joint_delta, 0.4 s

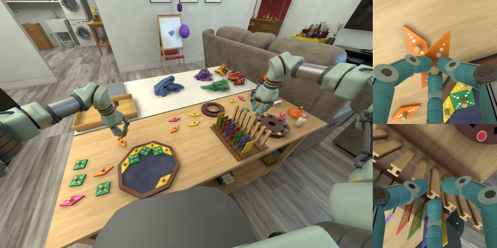R joints 111 57 -118 73 -110 96 -35, 553 -492 176, 8 -6 -99, -94 -33 -6, 20, tips 0 -18 146, 16 9 147, -16 9 147. L joints 89 32 -95 73 -120 92 -53, 628 214 98, 13 -4 -99, 39 -92 9, 8, tips 0 12 146, 11 -6 147, -10 -5 147. Torso joints 265. Base. Head -12 43. Camera 107 -18 586, 71 -15 -68, -21 -98 0

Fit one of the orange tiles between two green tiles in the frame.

R372503527282565396340500t500500500i500500500m500500500 L502444496512509495460492t500495497i492504496m507504496 B500500500
